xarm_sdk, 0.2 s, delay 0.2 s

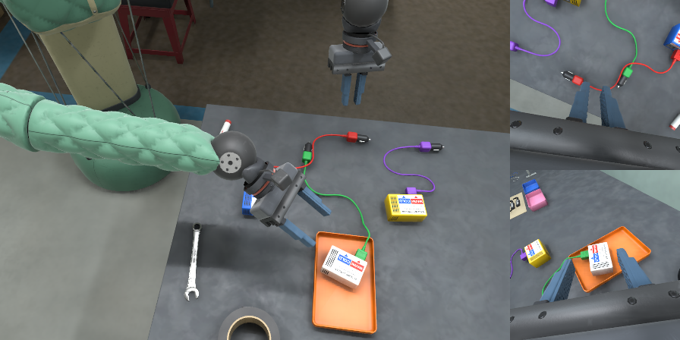R 1109 192 144, 75 43 -50, 50 -86 1, 63. L 902 435 166, 30 -13 -94, -41 -91 0, 17. Camera 1314 -67 831, -46 28 -85, 51 86 0
right.set_servo_cartesian([1109.3, 192.0, 144.5, 179.4, -59.7, 30.7])
right.set_gripper_position(484)
left.set_servo_cartesian([901.8, 435.3, 165.6, -179.9, -19.2, -24.4])
left.set_gripper_position(134)

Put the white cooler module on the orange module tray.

finish()
